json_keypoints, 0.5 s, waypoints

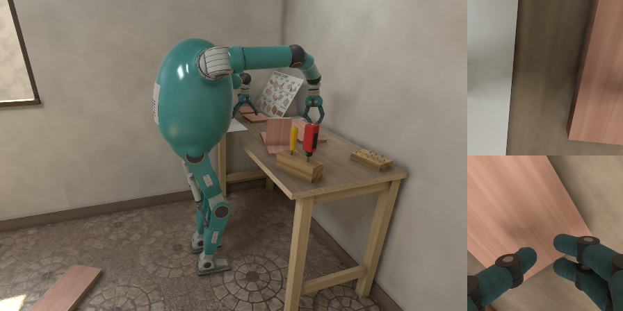R 589 -97 859, 9 -10 -99, 76 -64 13, 13, tips 0 -16 145, 12 15 146, -12 14 146. L 342 313 801, 0 0 -100, 99 12 0, 126, tips 0 90 136, 12 -89 137, -12 -89 138. Base. Camera -294 -1368 1325, 29 87 -41, 95 -32 1
{"right": {"points": [577.9, -85.7, 977.6, 576.1, -86.5, 856.5, 601.5, -107.9, 860.9], "thumb": [0.0, -15.8, 145.4], "index": [11.5, 15.2, 146.3], "middle": [-11.5, 14.4, 146.1]}, "left": {"points": [342.7, 312.8, 920.7, 414.7, 321.7, 800.4, 269.7, 304.0, 801.0], "thumb": [0.0, 89.9, 136.0], "index": [11.5, -88.9, 137.4], "middle": [-11.5, -88.7, 137.6]}, "base": [0.0, 0.0, 0.000]}

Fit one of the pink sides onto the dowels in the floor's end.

{"right": {"points": [577.7, -85.6, 978.1, 575.8, -86.3, 856.9, 601.5, -107.9, 861.4], "thumb": [0.0, -15.8, 145.3], "index": [11.5, 15.1, 146.3], "middle": [-11.5, 13.9, 145.8]}, "left": {"points": [382.5, 404.5, 943.9, 445.8, 448.9, 826.5, 326.7, 364.4, 821.4], "thumb": [0.0, 95.8, 131.0], "index": [11.5, -94.8, 133.2], "middle": [-11.5, -94.6, 133.3]}}
